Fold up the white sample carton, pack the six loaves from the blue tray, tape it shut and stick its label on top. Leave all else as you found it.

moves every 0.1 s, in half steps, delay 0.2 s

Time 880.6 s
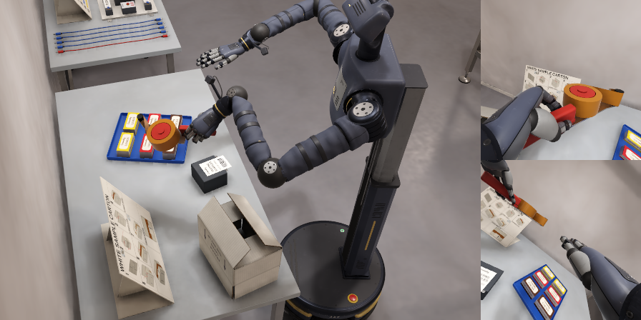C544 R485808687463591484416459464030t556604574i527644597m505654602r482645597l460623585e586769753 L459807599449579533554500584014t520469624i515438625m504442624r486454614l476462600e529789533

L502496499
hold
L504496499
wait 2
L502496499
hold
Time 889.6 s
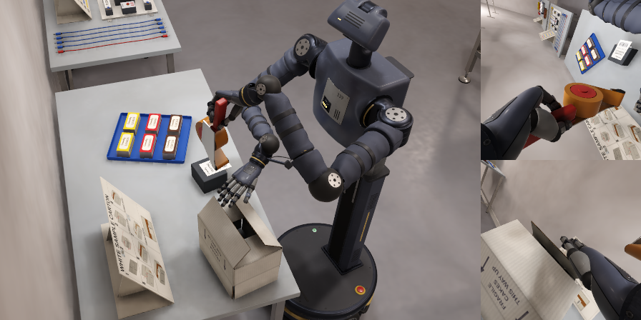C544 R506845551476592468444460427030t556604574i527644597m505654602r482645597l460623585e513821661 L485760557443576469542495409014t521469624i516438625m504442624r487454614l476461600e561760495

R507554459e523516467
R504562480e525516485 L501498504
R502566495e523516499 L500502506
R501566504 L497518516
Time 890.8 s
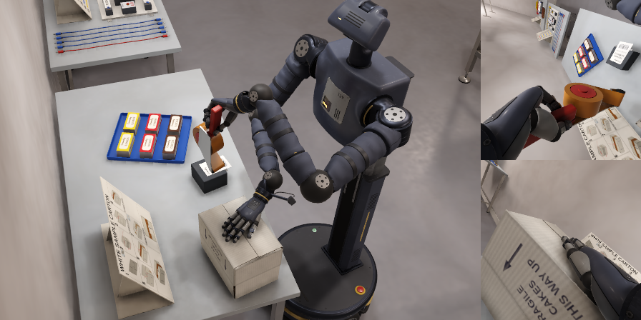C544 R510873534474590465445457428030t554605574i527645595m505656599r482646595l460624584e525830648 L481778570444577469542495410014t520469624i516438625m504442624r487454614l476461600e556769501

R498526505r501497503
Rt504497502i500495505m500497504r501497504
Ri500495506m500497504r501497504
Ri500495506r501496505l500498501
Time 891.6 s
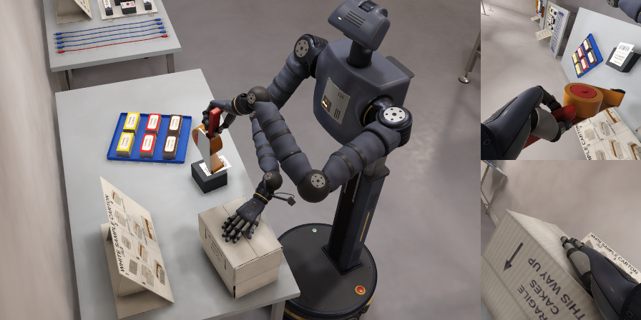C544 R509873534474590464445456429031t555604574i527645596m504655600r482646596l460623584e525830648 L481782574444577469543495410014t521469624i516438625m504442624r487454614l476461600e555772503

Rl500498502 L496500493
Rm499494506r500496505 L495500491
Rt503498502m500495506r501495505l500498502 L496500495
Rm500494506l500498502
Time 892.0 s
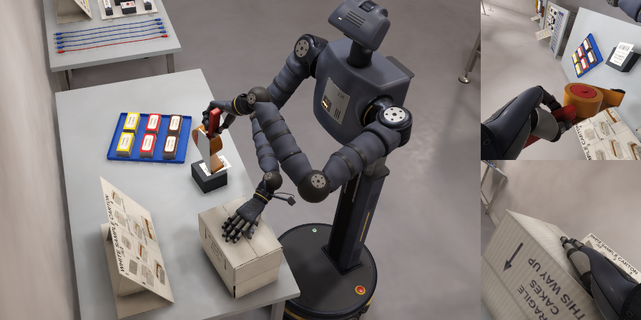C544 R509873534474589464445455429031t555604575i527644596m504655601r482646596l460623585e525830648 L480783573444577469543495410014t520469624i516438625m504442624r487454614l476461600e555772503

Rt504498501i500496504r501496504l500498503
Rt503498501r501495505 L497500497
Rt504498501i500495504m500494506r501495506l501498502 L499514496498502501500
Ri500494505l501498502 L501534496496506499500
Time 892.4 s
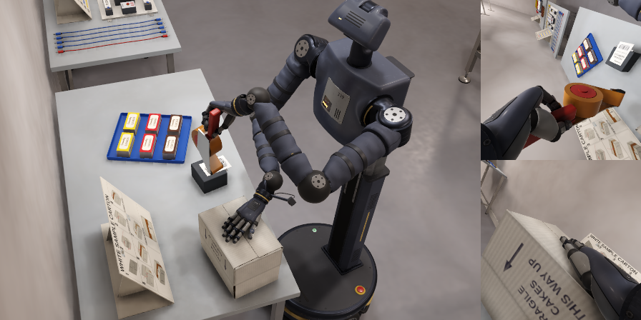C544 R509873534474589464445455429030t556604575i526644597m504654601r482645597l460622585e526830648 L480783573444577469543495410014t520469624i516438625m504442624r487454614l476461600e555772503

Rt502498501m500494507 L502560493491512499500
Rt503498501i500494506l500499501 L501580491489516498500
Rt502499501m500494507r501495506 L501592491488516496500
Ri499495506 L504594492485516494500
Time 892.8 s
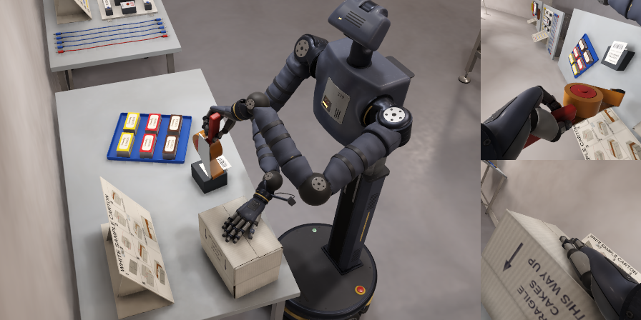C544 R509873534473589464446455429030t557603575i527643596m504654601r482645597l460622586e525830648 L480788573443576469540492409014t521469624i516438625m504442624r487454614l476461600e556775502

Rt501499501 L506590492486516496500
Rt502499501 L505584490489516498500
Rt501499501i499494507m500493507 L507572483493510498500
L509558476497506497500
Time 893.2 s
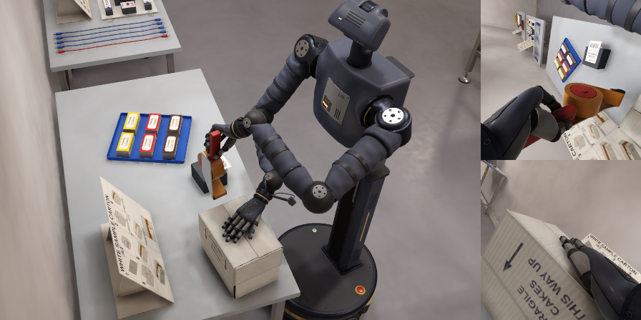C544 R509873534473589464446455429030t557603574i527643596m504654601r482645597l460622585e526830648 L481809571441574467527480406014t521469624i516438625m504442624r487454614l476461600e559783502

Rt502499501i499495506 L510538473496508493500
Rt501499501 L512520473490512489500
Rr502494505 L509498478485512486500
Rt502499501 L507486483485512486500e483460499
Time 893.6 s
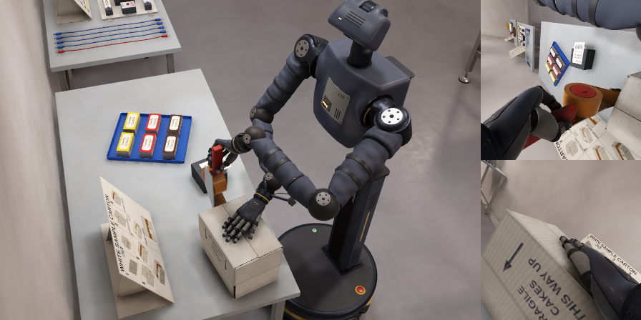C544 R510873534473589464446455429030t557603574i527643597m504653602r482645598l460622585e526831648 L484822568441574468520474405014t521469624i516438625m504442624r487455613l477462600e563787499

Rt502499501i500495505m501493507r502495504 L501482489488512489500r502504496l504503496
Rt501499501r501495505 L499486492490508491500t491467485r502505496l503503497
Rr501496505 Lt490469485r502505496l502503497
Rt500499501m500493508 Lr502505496l501503497
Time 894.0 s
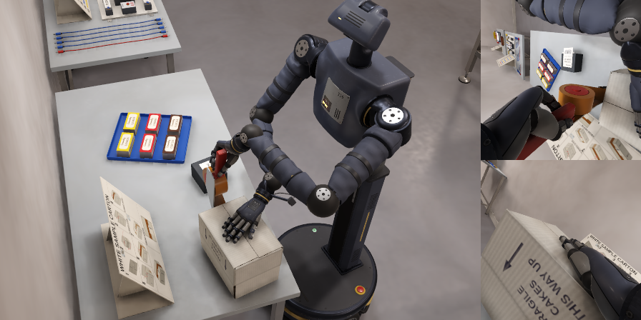C544 R509873534473589464446455429030t558603574i527644597m504653602r482645597l460622585e526831648 L485821565444575466510466407013t524467624i515437625m504442623r488458611l480467596e562781498

Lt489470486r502505496l501503496
Rt499500501r501495506 Lm501506498r502505495
Rt499500501i499495506
hold
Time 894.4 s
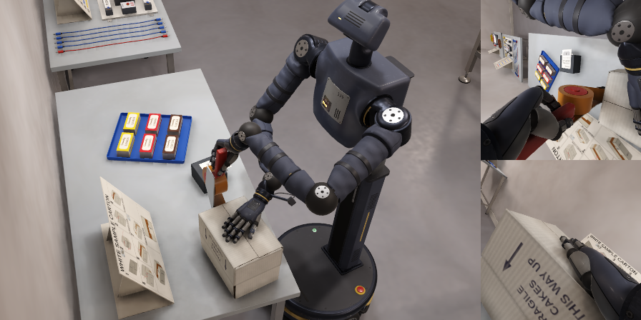C544 R509873534473589464446455429030t556604574i527643597m505654602r483645597l460622585e526830648 L485820565445576466507464407013t525467624i515437625m504442623r489460610l480469593e561780499

L500500494
Ri500495505 L500498494494502496500
Ri500496504 L500496494491506492500
Ri500496505r502495505 L501494496489506491500
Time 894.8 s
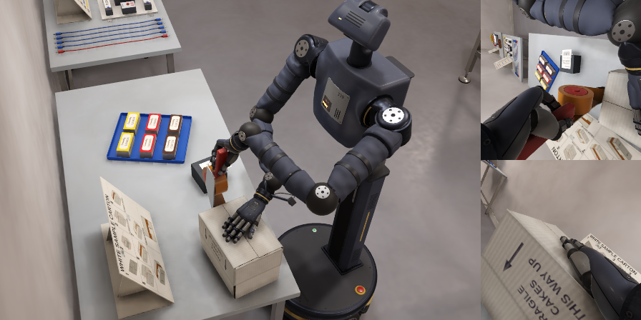C544 R510873534473589464446455429030t556604574i526644597m504654602r482645597l460622585e526831648 L485820565445576466507464407013t525467624i515437625m504442624r490460609l480470593e561780499

Ri500495505 L500494494489506491500
L499496492491504492500
Ri500495505l501500501
Ri500495505
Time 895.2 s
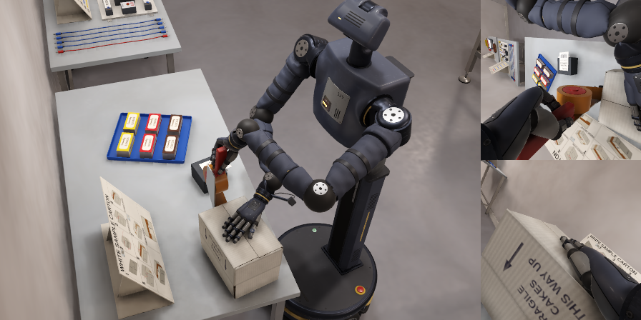C544 R510873534473589464446455429030t556604574i527644597m504654602r482645597l460622585e526831648 L485818565446577466502460408012t526466623i515436626m504441624r490461609l480470592e559778500

L502502493
Rm501492508r501494506l501498503
Rt499499501l501497504
Rl500500501
L501498489494500494500
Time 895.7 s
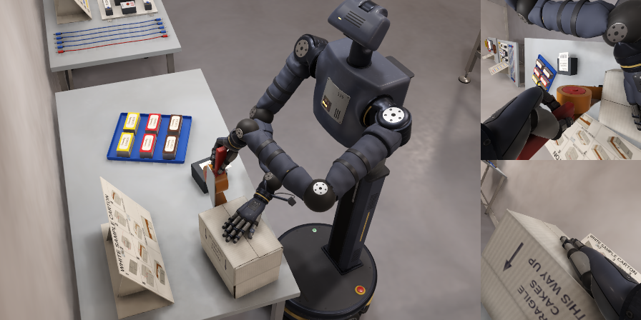C544 R510873534473589464446455429030t556604574i527643597m504654602r482645597l461623586e526831648 L485818565445577466501460408012t526466623i515436626m504441624r490461609l480470592e559778500

Rt498500500 L500494487492502494500
Rt499500500i499495505l499500499 L501486483491504492500
Rt501499500 L501480478491506492500
Rl499501499 L504476475494504494500
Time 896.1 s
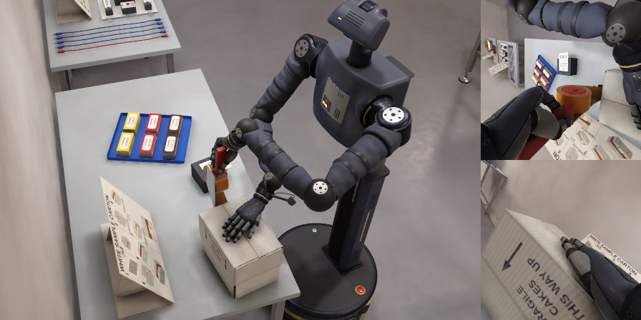C544 R509873534473589464446455429029t554604575i527643597m505653602r483644598l461622586e526830648 L485818565446577466500460408012t526466623i515436626m504441624r490461609l480470592e559778500

Rt502499500i499495506r501494506l499501498 L507474472496502495500
Rt503499500 L512476468499502496500r502505495l501502497
Rt502500501m499493507l499500498 L516480465502500499500r503506494l500504495
Rt503499501i498495505l498501498 L517484463504498501500t484474488r503506494
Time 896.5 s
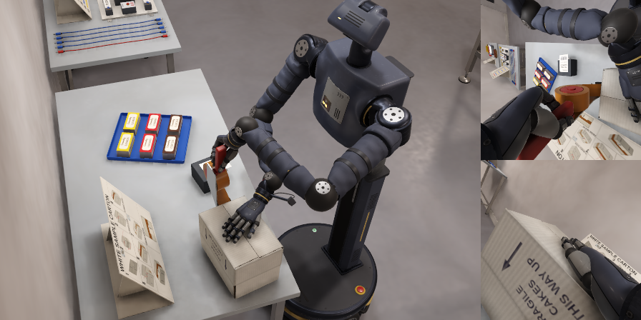C544 R509873534473589464446455429029t553604574i527643597m505653602r483644598l461622586e526830648 L485813563445577468497460408011t528464623i515435626m504441624r490461609l481471591e560775498

Rt501500501r500494507l498501497 L516486461507498502500t483475488m501505498r503506494
Rl499501497 L516490459507498502500t482476489m501506498r503505494l500502497
Rl499501497 L517496458507498502500t481477489r503505494l500503497
Rr501495506l500501496 L517502458508500504500
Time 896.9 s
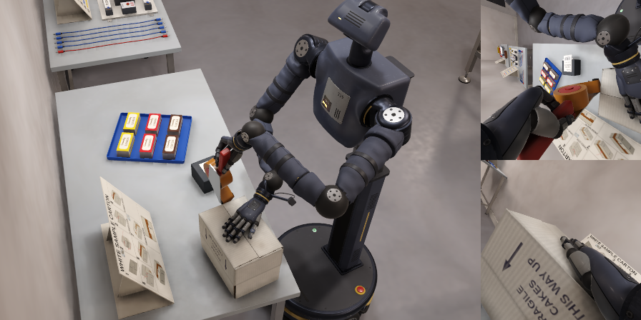C544 R509873534473589464446455429029t555604574i527643597m504653602r482644598l460622586e526831648 L488809558442577474498466406009t531463622i515435626m504442624r491464606l481474586e568776491

Rt501499500i500496505 L517506458508500504500
Rm501493507r502495505l500501496 L517508458507500502500r503506494l500503497
Rr502495505l501500501 L519508456504500501500r503506493l500503495
Rt501499501l500501500 L519510456502500499500r504507492l500503494
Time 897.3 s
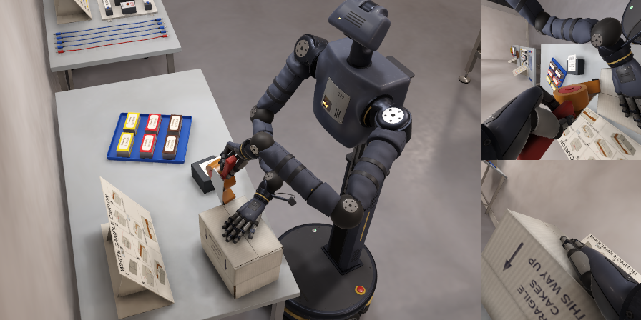C544 R510873534473589464446455429029t556604574i526644597m504653602r482645598l460623584e526831648 L492807550438576481500476403010t531464622i515435626m505443624r492464605l480477585e578779485

Rt502499501i499496504m500493508r501494506l500500501 L517512458502500499500l500503494
Rl500499502 L512512466502500499500l501503495
Rt500500501 L508512474502500499500
Rt501499501i500495505 L503510484
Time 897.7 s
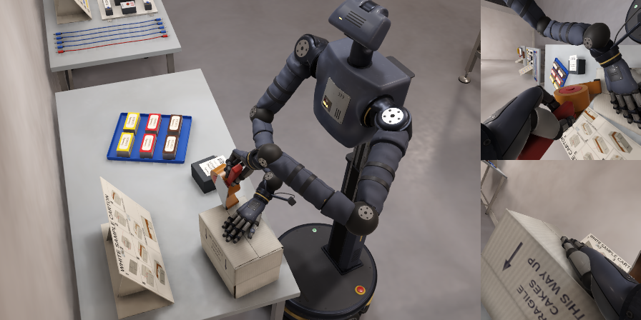C544 R510873534473589464446455429030t555604574i527644597m504654601r483645597l460624583e526830648 L496807542436575485501481402010t531466623i515437625m505444623r492465605l478479581e587780481

L501510489
hold
hold
R498528505
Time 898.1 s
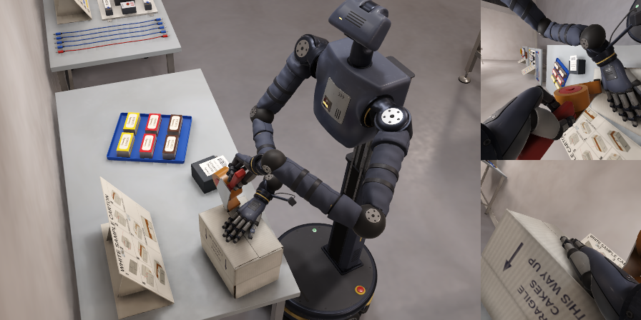C544 R510873534473589464446455429030t556604574i526644597m504654602r482645597l460623585e526831648 L498807539435575487501483401010t531466623i515437625m505445623r492466604l478480580e591781479

Rm500492508
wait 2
R504520505t500500501 L498508494496504501500
R513512506 L499508492494508506500
R523498505i499495505e493496498 L502508489489512512500e516496492
R532486506t501500499e493496498 L506508485489516517500
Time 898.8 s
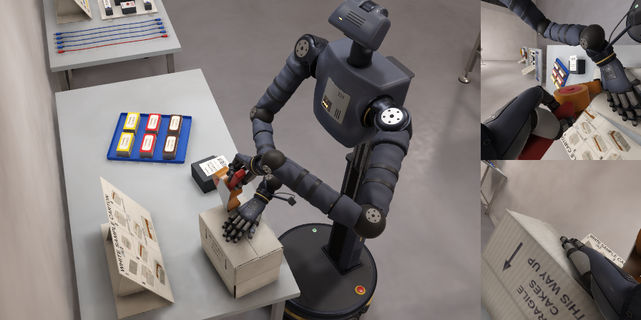C544 R510873534473589464446455429030t556604574i527643597m504653602r483645597l460623585e526831648 L498807539435575487500483401010t531466623i515437625m505445623r492466604l478480580e591781479

R540482512t500500499i500496505e499500504 L510508480490514514500
R542486519t500500499i501499502m502496504e506504513 L513508477492508509500
R543492526i501504497m501497503r499503497e513506519 L516508471495504504500
R544498529i501504495m501503497r499505495e517508524 L517508469
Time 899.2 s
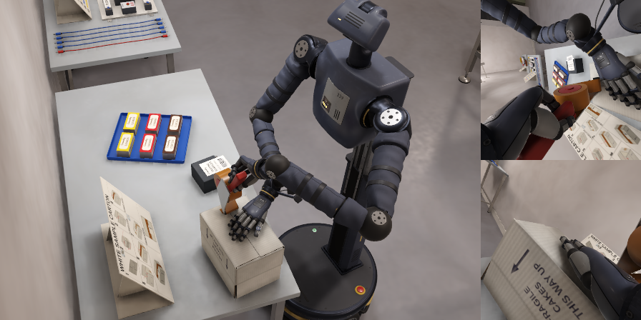C544 R515870535474591466445458428026t556604575i526639601m504649606r483641602l460623585e526831649 L498807537427567490493478403010t531466623i515437625m505445623r492466604l478481579e596781477

R544500531m500506494r499505495e519510525 L518506466
R544502531m500507493e519510525 L518506466
R542502530i500499500e517508526 L521508463
R536500530i500503496m499502498 L522508459
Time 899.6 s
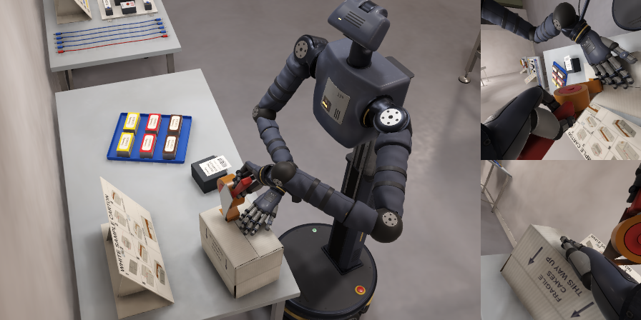C544 R526869541475591468444459428027t556603574i527641600m505649606r483644599l460623585e529833653 L502807530424564491491476403010t531466623i515438625m505445623r492466604l478480579e603780476

R517500526 L526508451
R501502521 L529508444499500498500
R491502518 L534508438
R491500518 L535508435
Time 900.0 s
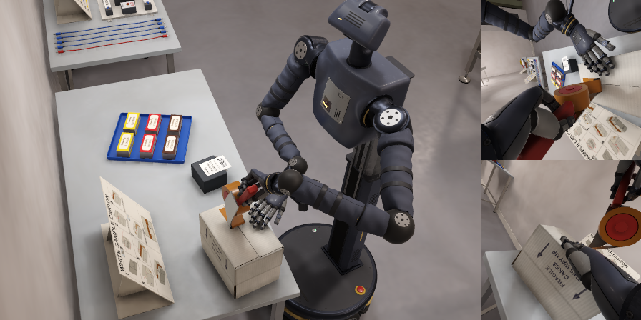C544 R533869548475591468444459428028t556603574i526640601m504654602r483645598l460623585e532834659 L506807522424564491491476403010t531466623i515438625m505445623r492466604l478480579e610779474

R490500520 L535508435
R490500520 L533508436499500498500
R487502519 L533508436
R486502513 L533508436
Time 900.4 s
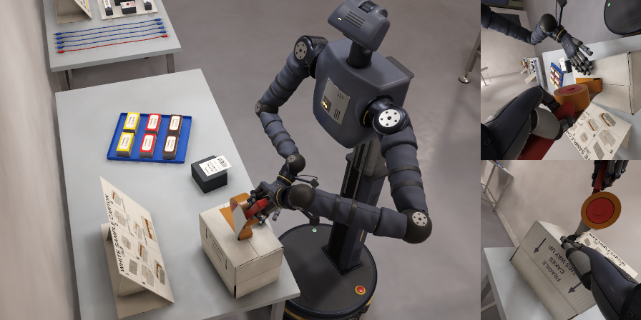C544 R531869552475591468444459427029t556603574i526641601m504654602r483645598l460623585e531833663 L513807509423564492491477403010t531466623i515438625m505445623r492466604l478480579e621776473

R480500505 L533508436501500497500
R473500494 L533510440502500499500
R465502484i500499500e477490489 L528510450504500501500
R459502478i500503496e473490484 L520510459504498501500
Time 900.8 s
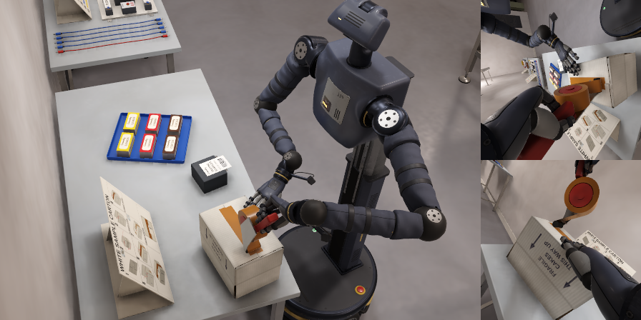C544 R528869555475591468444459427029t556603574i526641601m504654602r483645598l460623585e530832666 L520807496423564493491478403010t531466623i515438625m505445623r492466604l478480579e630774473

R454500476e476490481 L515510470504498501500e515490501
R451500474e478490480 L512508479504500501500
R451500474e478488480 L511508482505500502500
R452502476e480488479 L511510482505500502500
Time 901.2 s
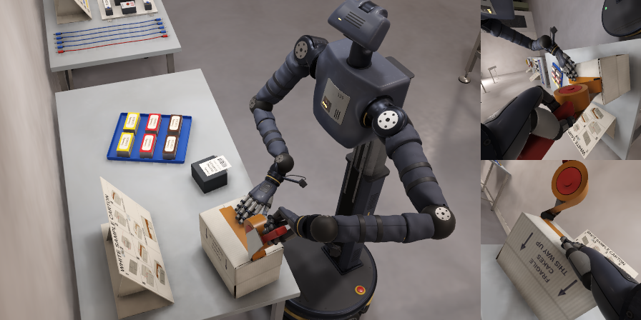C544 R520869551475591468444459427028t556603574i526640601m504654602r483645598l460623585e525830663 L524808487422562495492482402010t531466623i515438625m505445623r492466604l478480579e635772474

R459508478i500499500e485492482 L513512477508500504500
R469514483i501503496e491496486 L518516471512500504500
R482520489 L521522461518500509500
R490528497 L522520454521500512500
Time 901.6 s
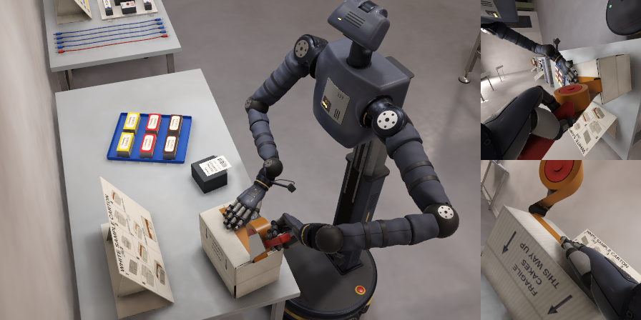C544 R510870546475591468444460427029t556603574i526641601m504654602r483645598l460623585e521828659 L526809484420560498492487401010t531466623i515438625m505445623r492466604l478480579e637772474

R496528499i500502497m500501499 L524524454522500514500t481472488
R499526503 L520524459521500512500i504522491
R499526503i500497502m501500500 L515522470518500509500e495526504
R499526503t500500501i501499500m501499501 L507514478515500506500e496528506
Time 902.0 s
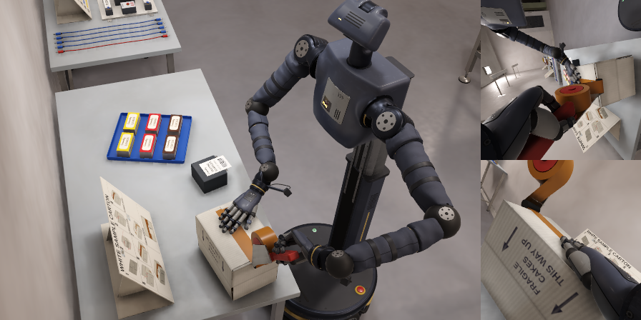C544 R507873544475591466445458428031t556604574i526644596m504655600r482646596l460623585e522828657 L531814475417555506492499400010t531468623i515439625m505446623r492466604l477480579e639774475

R499526504i501497502m501498502 L502508489510498503500
Ri501499499m501497503r500497503 L498502494
Rt499499502i501496502l501499501
Ri502499498m501498501r500497503 L497500499
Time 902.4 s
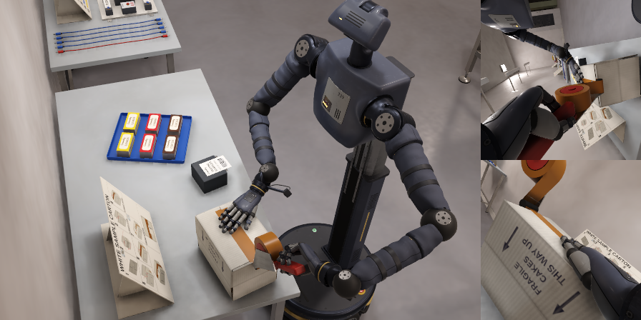C544 R507873543474590465445456429031t556604573i526645595m504655600r482647595l460623584e523829657 L534817470414549512492510401010t531468623i515439625m505446623r492466604l477480579e638779476

Ri502498499m501497503r501497504
Ri502501496m501498501
Rt498500502i501500500m501496503r500496504
Ri500502499m501498500r500496505l500499502
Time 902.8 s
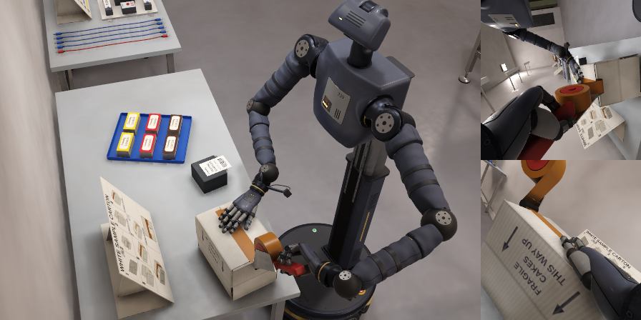C544 R506873543474590464445456429031t556604574i527644594m504655600r482646596l460623584e523829657 L534818470413549511493510401010t531468623i515439625m505446623r492466604l477480579e638779476

Ri499499504m501497501 L496500499
Ri499501501m501499498r501495505 L496500501
Rt499499502i499498503m501499499l501497503
Rt500499503i499499502m500498502r502494506l501496504
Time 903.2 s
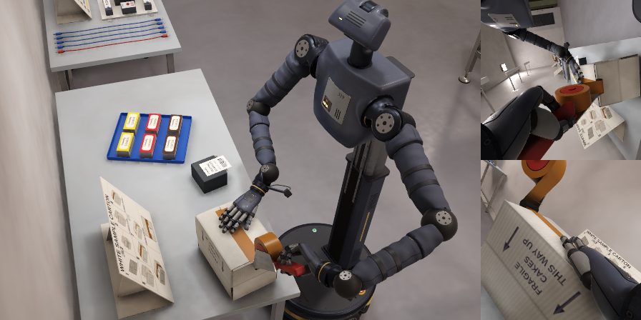C544 R507873543474590465445456429031t556604574i528645593m504655599r481647596l460624584e523829657 L534818470413549511493510401010t531468623i515439625m505446623r492466604l477480579e638779476

Rt499499503l501496503 L496500499
Ri499499502m500498503l501498501
Rt500499503i499497503m500498503 L497502497505500502500
Rt500498503m500498503r502494506l501500501 L497508492508500504500
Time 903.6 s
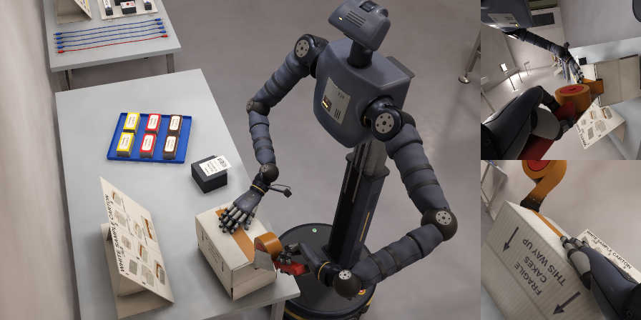C544 R507873543474590465445456429031t556604574i527645595m505654599r482646596l460623585e522828657 L534818470413549511493510401010t531468623i515439625m505446623r492466604l477480579e638779476

Rt500498503i499497503m500498504r502494507l501500500 L499514485513498506500e491524503
Rt499499503i499497504l501500501 L500520481518498509500e486542509
Rt500499502m500497504r502494507l501498502 L502526480522496509500e486550513
Rr502494507l500498503 L501530483524494509500e484552516
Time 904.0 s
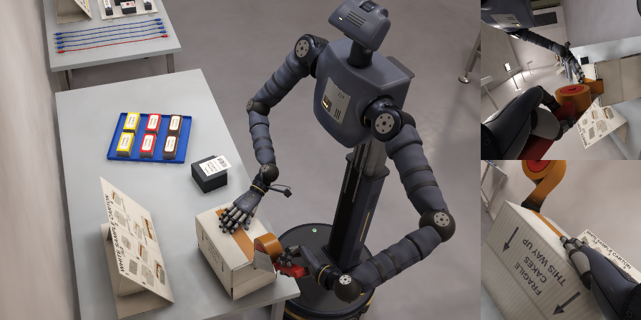C544 R507873543474590465445456429031t556604574i527645595m505654599r482646596l460623584e522829657 L534819469412547513493513401010t531468623i515439625m505446623r492466604l477480579e637781476

Rt498499503i499497504m500497504l500498502 L500532487527494510500e483554518
Rm500497504l500498502 L496534495529492511500e482558521
Rt498499502r503494507l500499502 L492534503531492511500e484558527
Ri499498502l500498502 L491532510532492508500t482468487i503517493e484558529
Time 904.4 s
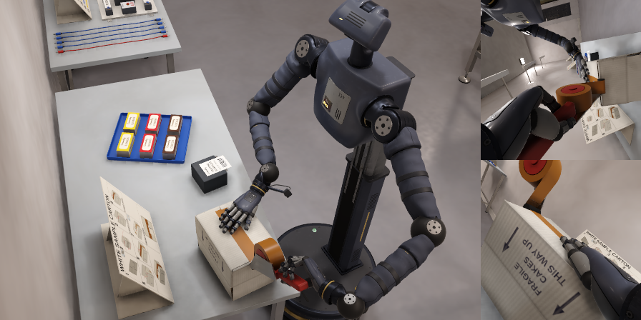C544 R507873543474590464445456429031t556604575i527644596m505654600r482645597l461623585e522829657 L535825465409538516495529404011t531470623i516441625m505447622r492466604l476480579e634792479

Rt500499502i499498502r503494507l500499501 L490532514528494507500t482465487i502514494e484554529
Rm500496504r503495506l500498502 L488532515519496506500t483463486i502510495e482548527
Rt501499501i499497503r503495505l500499501 L486526515t484461486i501508497e481540524
Rt501498502i499496504r503494506l500499501 L488520515t485460485i501507497l506503497e479532520
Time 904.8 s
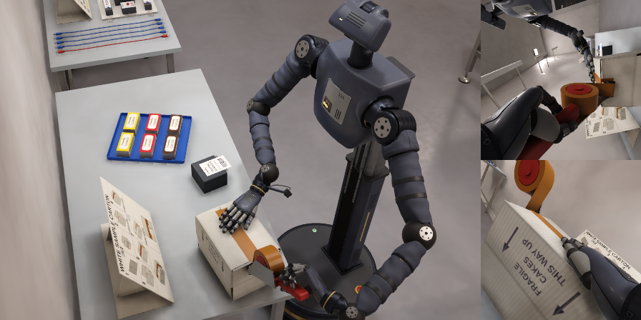C544 R507873543473589464446455429030t554604575i527644596m505654601r482645597l461622586e522829658 L535831464406531516500544410013t530476624i517448623m505448622r492467605l473478580e632802484

Rt502498501m500496505r503495505 L488512515512502504500e482524515
Rr503494506
Rt502499501i499497504r503494506
Rt503499501l500500501
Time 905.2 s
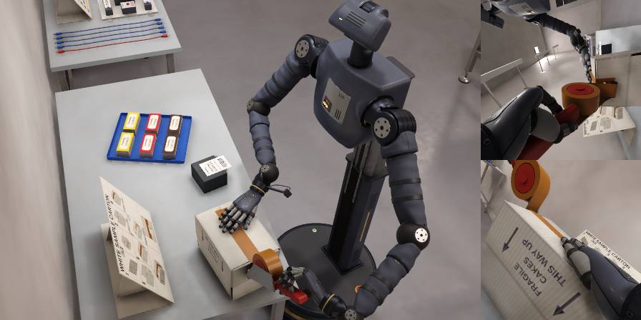C544 R506873543473589464445455429030t554604575i527644596m505654601r482645597l460622586e523829658 L535836464406531514501545411014t530477624i517448623m505448622r492467605l473478580e630806487

hold
hold
Rt503498501i500497503l500500499 L492496507503506503500
Rm500495505l500499500 L496494501496508501500e485504501
